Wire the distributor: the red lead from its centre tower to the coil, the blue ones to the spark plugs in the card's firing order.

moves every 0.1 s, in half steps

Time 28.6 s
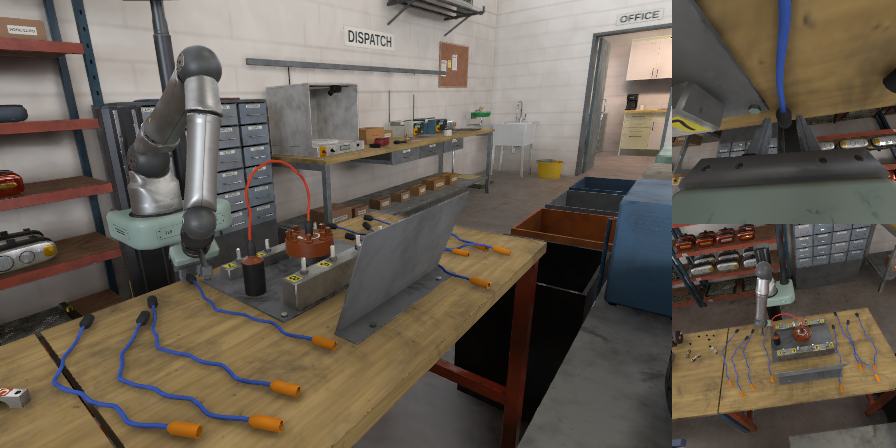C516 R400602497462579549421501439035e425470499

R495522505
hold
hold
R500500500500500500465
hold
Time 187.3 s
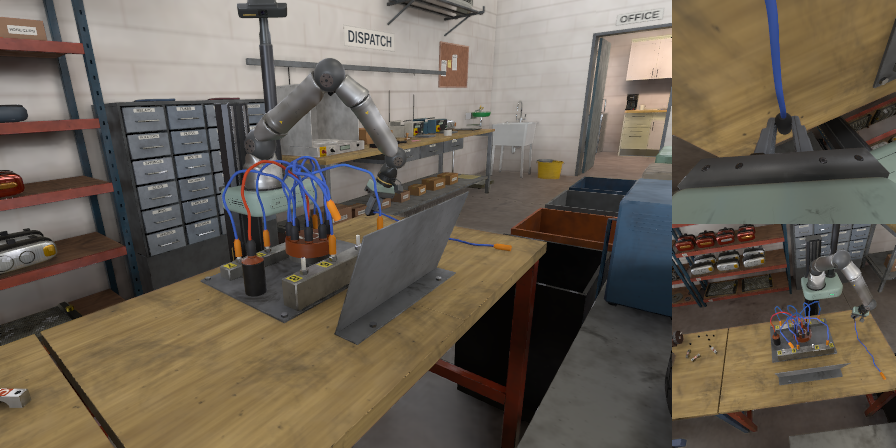C516 R532593608461591516419474448021e500470582

R498486439470520497500e487472518
R498484439470520497500
R495482438470520497500
R493478436472520497500
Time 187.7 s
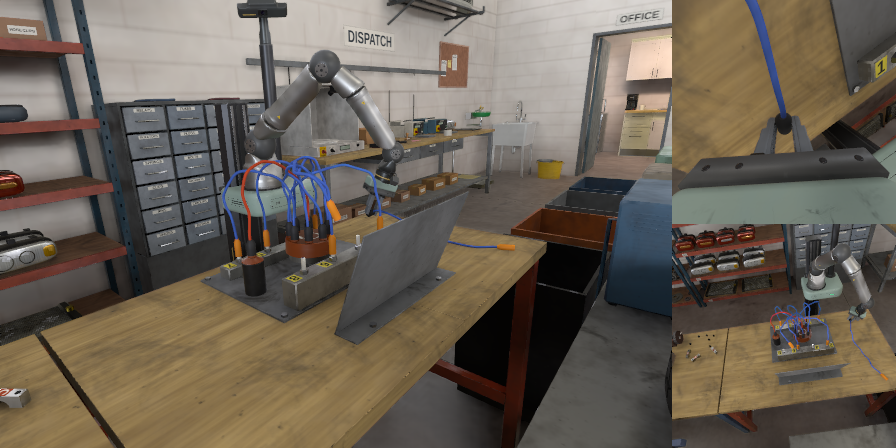C516 R532590594465594501411467468021e497463587

R491476434472520497500
R485478432470520497500
R481480432470522499500
R477482431472522499500
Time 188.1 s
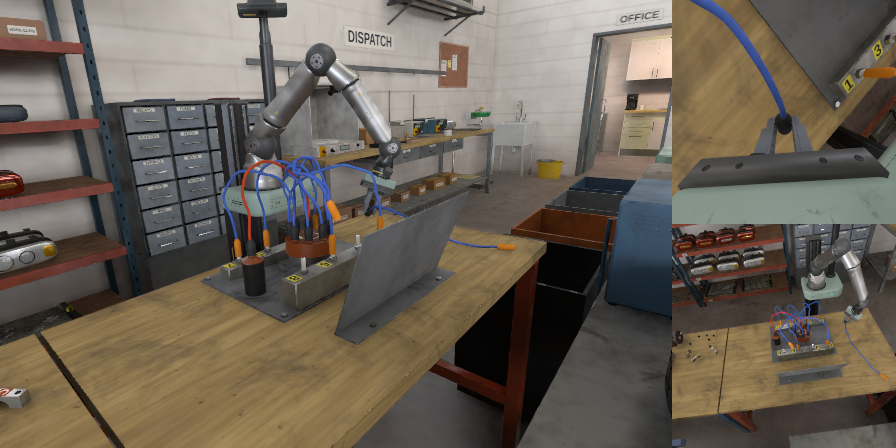C516 R529585579465593486407464491021e494458592

R475486431470520499500
R471488432470520499500
R467490433470520499500
R463488433470520497500e497494508
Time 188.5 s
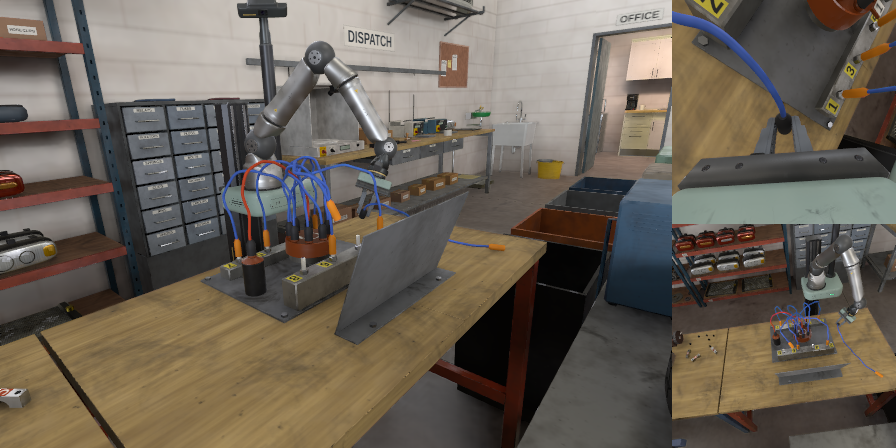C516 R522582563463588471407466514021e494456595

R461486434470520497500e497496506
R457484434470520499500e499498508
R457482434470520499500
R454478435472520499500
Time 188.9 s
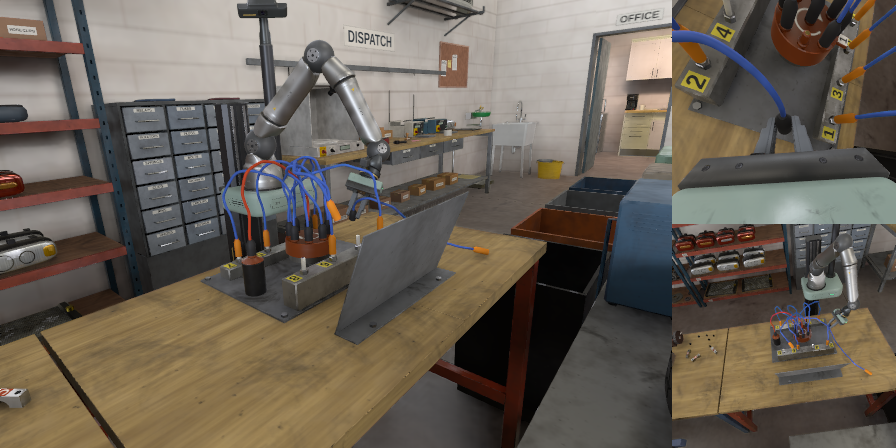C516 R513579548459581458411473536021e493455596

R450476435472522497500
R448474434470522497500
R448472436470520497500
R446472436470520497500
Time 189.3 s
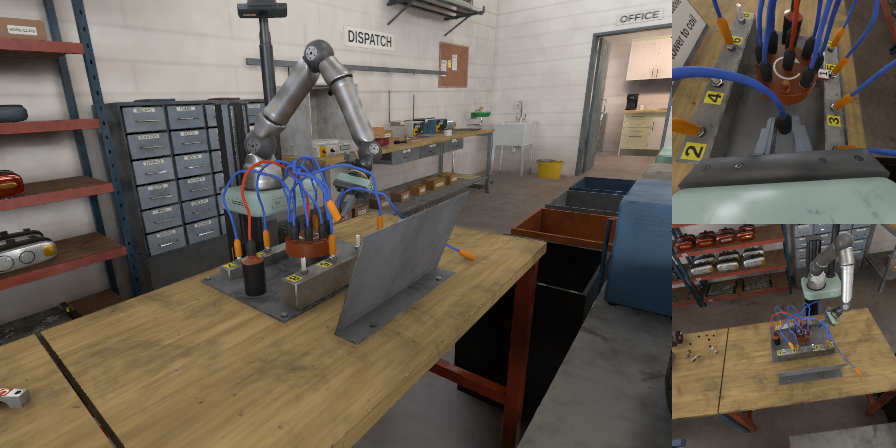C516 R501573534453571448418485555021e493455597

R448474438470520497500
R454486447474516498500
R462498459480512499500
R480502476490506498500
